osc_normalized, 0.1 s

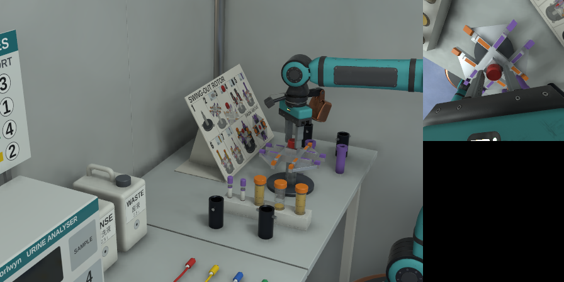R 447 81 994, 0 0 -100, 86 -52 0, 42. Camera -252 1646 1730, 49 -77 -40, -84 -54 1

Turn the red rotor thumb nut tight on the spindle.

[0.004, 0.005, 0.001, 0.000, 0.001, 0.336, 0.24]
